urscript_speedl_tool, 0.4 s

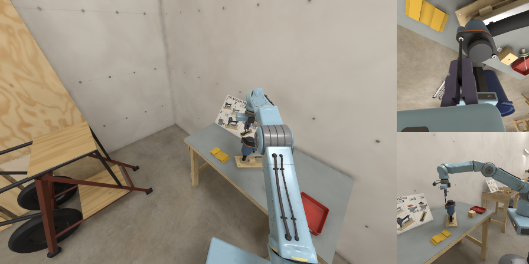R 295 483 641, 0 100 -1, 99 0 -13, 4. Camera 1582, 0 63 78, 100 0 0

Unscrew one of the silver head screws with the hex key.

speedl(in_tool([-0.005, -0.002, 0.019, 0.00, 0.00, 0.00]), a=5)
rq_move(255)
